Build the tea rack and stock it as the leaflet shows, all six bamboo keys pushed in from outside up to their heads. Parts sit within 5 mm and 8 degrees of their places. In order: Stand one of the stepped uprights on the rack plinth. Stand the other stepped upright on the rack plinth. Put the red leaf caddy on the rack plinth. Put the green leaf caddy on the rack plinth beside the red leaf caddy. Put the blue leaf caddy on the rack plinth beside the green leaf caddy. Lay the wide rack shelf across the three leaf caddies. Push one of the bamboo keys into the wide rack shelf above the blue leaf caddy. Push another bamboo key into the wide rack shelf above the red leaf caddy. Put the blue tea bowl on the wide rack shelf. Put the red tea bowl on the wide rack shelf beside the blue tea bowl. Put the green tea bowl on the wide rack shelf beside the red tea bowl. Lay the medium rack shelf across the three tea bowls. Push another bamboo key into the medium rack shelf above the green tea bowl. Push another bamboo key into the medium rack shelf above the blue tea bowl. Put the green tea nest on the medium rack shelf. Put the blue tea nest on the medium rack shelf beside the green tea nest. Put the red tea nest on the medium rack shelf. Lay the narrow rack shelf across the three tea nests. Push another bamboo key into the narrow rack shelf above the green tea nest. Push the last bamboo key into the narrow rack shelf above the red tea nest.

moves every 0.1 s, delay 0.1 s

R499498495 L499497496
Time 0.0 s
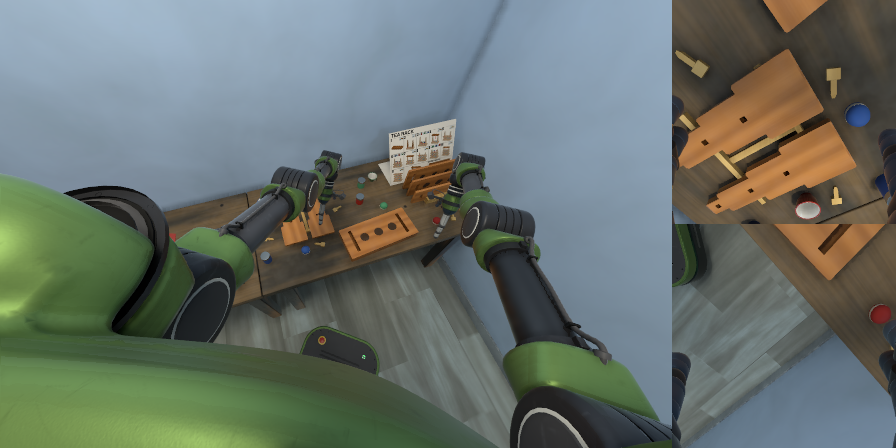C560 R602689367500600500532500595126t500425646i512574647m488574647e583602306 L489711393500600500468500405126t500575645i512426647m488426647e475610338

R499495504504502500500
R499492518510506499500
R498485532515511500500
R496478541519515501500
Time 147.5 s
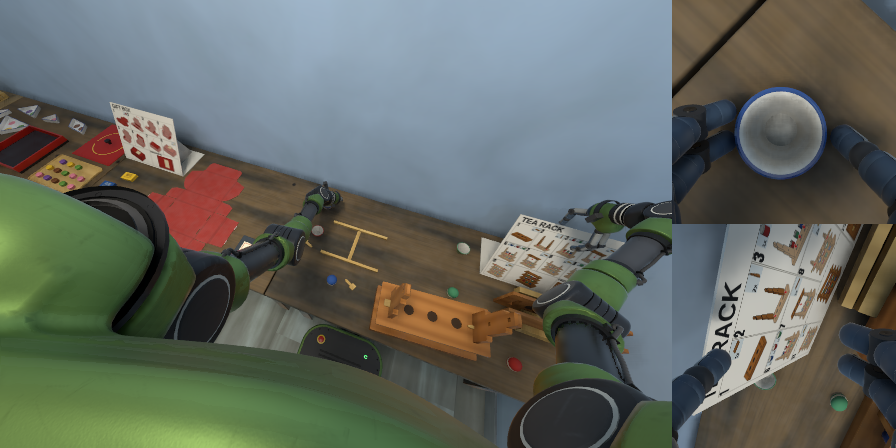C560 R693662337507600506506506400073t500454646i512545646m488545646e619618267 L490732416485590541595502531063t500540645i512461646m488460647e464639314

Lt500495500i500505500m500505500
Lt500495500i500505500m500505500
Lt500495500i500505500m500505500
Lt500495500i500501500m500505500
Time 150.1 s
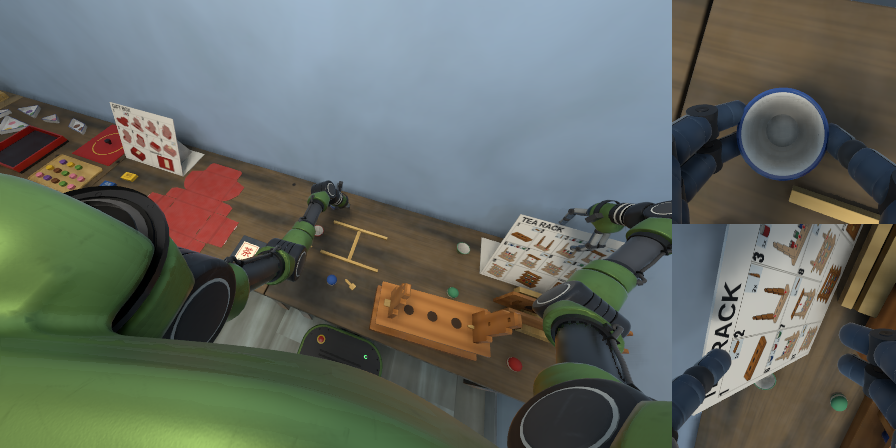C560 R693662337507600506506506400073t500454646i512545646m488545646e619618267 L500721407491588547595521479047t500532645i512468647m488469646e465644305

L523494475501539510500
L523493476501539509500
L523492475502539508500
L522492475502539508500
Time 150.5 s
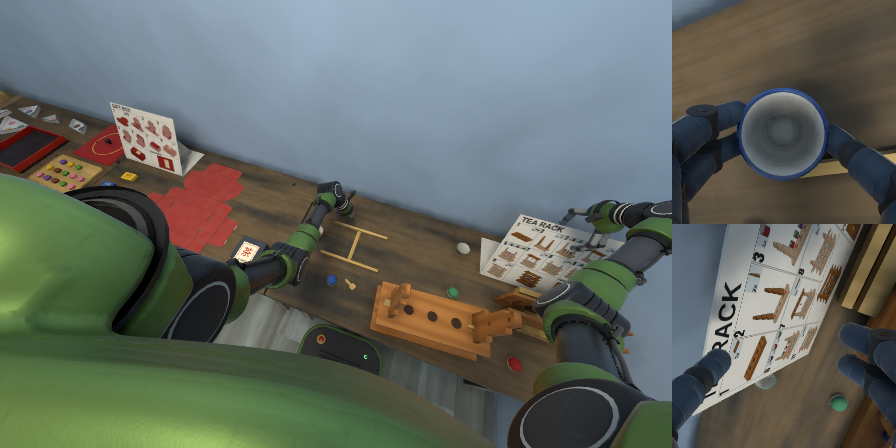C560 R693662337507600506506506400073t500454646i512545646m488545646e619618267 L509719399503587550571533438047t500532645i512468647m488469646e467645302

L522492475503539507500
L521491475503540507500
L521491474503540506500
L521490474503540506500
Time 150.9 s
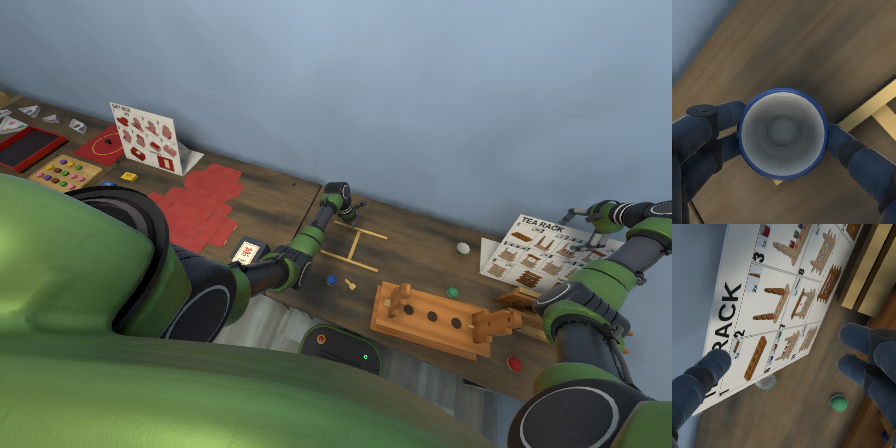C560 R693662337507600506506506400073t500454646i512545646m488545646e619618267 L518717390519586548531541414047t500532645i512468647m488469646e469646300

L521489474504539506500
L521489473504539505500
L521488473504540505500
L521488472504540504500
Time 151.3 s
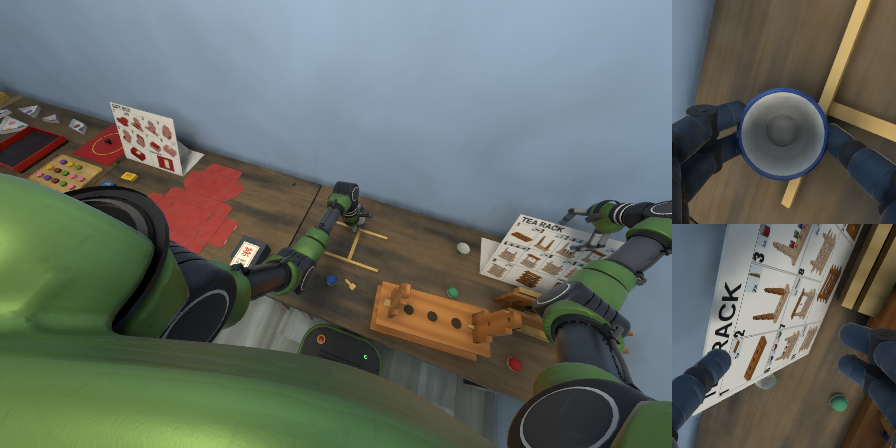C560 R693662337507600506506506400073t500454646i512545646m488545646e619618267 L526713381534586539485546412047t500532645i512468647m488469646e471646298

L521487472504540504500
L520487472504540504500
L519486472504540504500
L520486471504540504500
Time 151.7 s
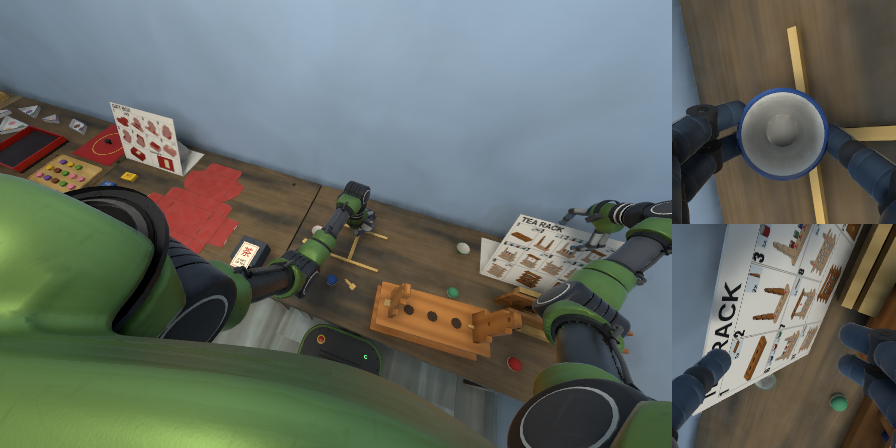C560 R693662337507600506506506400073t500454646i512545646m488545646e619618267 L534709371545586524443548433047t500532645i512468647m488469646e474646296

L519485471505540504500
L519485471505540504500
L519484470504540504500
L519483470504540504500
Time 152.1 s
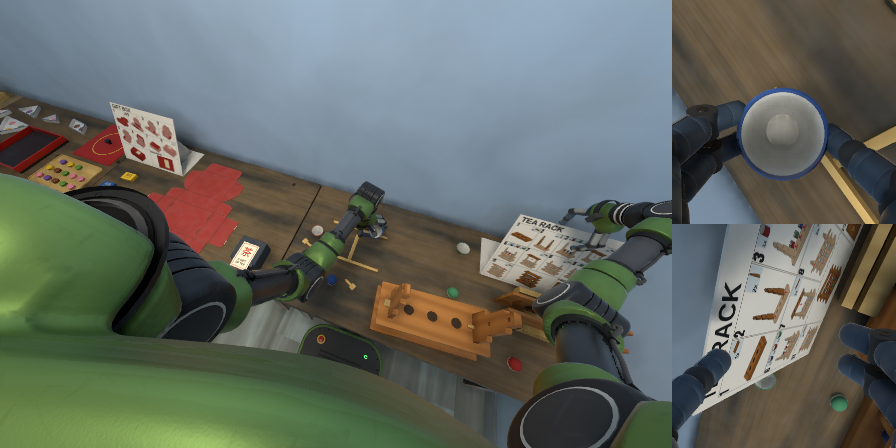C560 R693662337507600506506506400073t500454646i512545646m488545646e619618267 L542704361548588506417547471047t500532645i512468647m488469646e477646294

L519482469504540504500
L519482469504540504500
L519481467504540505500
L518481467504540505500
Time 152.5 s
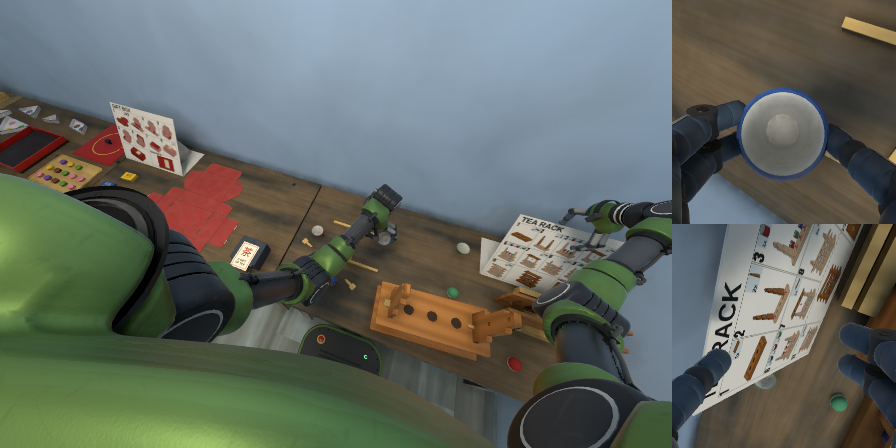C560 R693662337507600506506506400073t500454646i512545646m488545646e619618267 L549698350541590488411543516047t500532645i512468647m488469646e481646291

L518480466505540505500
L517480465505540506500
L517480463505539506500
L517480462504539507500
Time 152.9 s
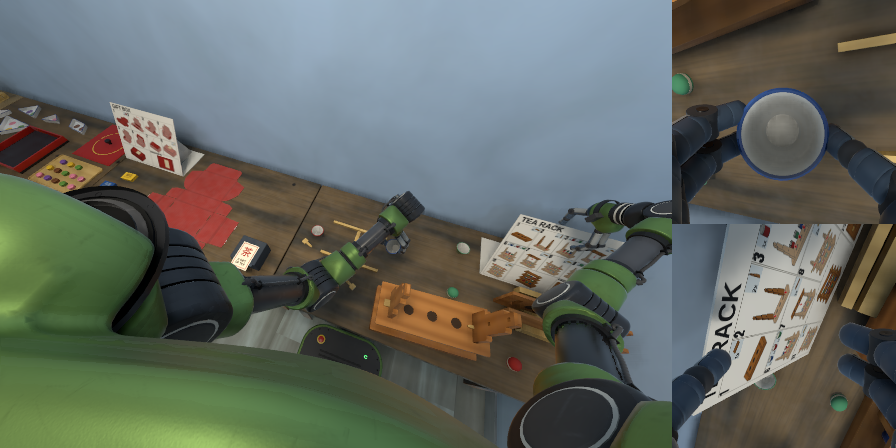C560 R693662337507600506506506400073t500454646i512545646m488545646e619618267 L555692338526594476427535559047t500532645i512468647m488469646e486645287

L517480462504539507500
L517481461505539507500
L516482460505539507500
L515484459506539508500
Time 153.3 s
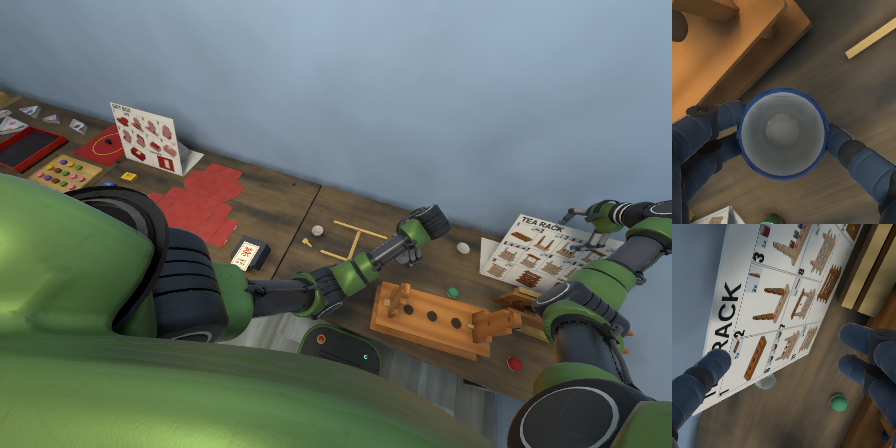C560 R693662337507600506506506400073t500454646i512545646m488545646e619618268 L561685325505596474461526588047t500532645i512468647m488469646e491645282

L514487458507539509500
L513491456508538510500
L511498454508537512500
L507506451509536513500
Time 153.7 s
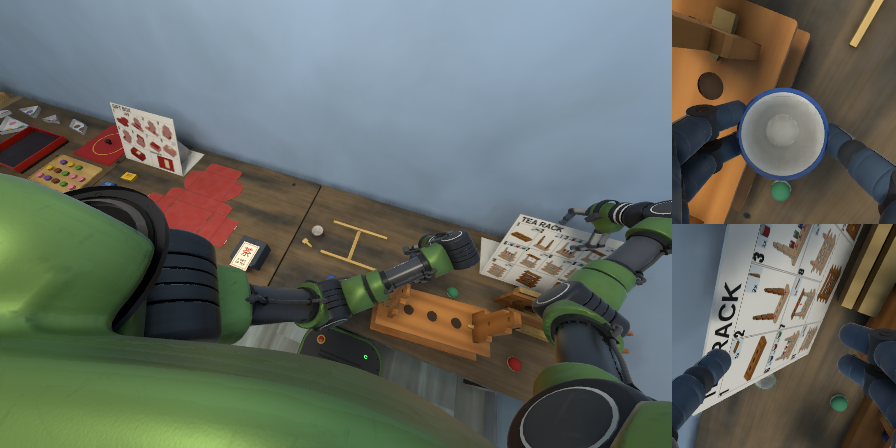C560 R693662337507600506506506400073t500454646i512545646m488545646e619618268 L566681311484598485504516599047t500532645i512468647m488469646e495645275

L501519449511532514500
L495529448513527513500
L490532454512518510500
L488528464510511506500
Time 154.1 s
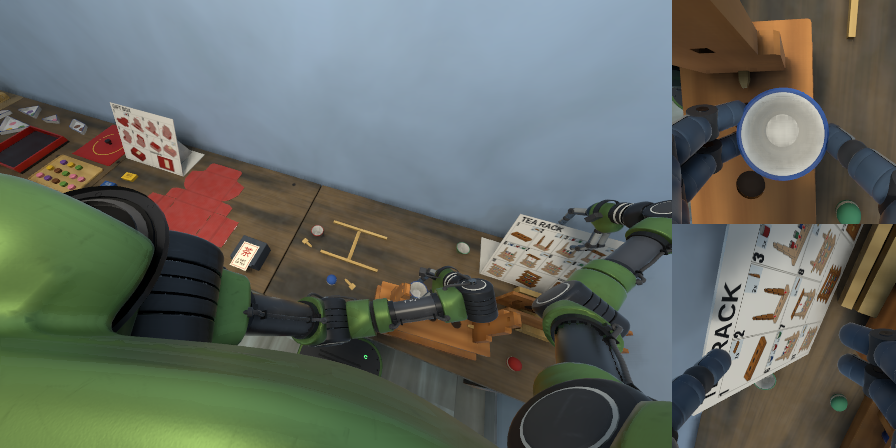C560 R693663337507600506506506400073t500454646i512545646m488545646e619618268 L568686294465593508541508591047t500532645i512468647m488469646e494646265

L491518479
L494509491503502501500
hold
hold
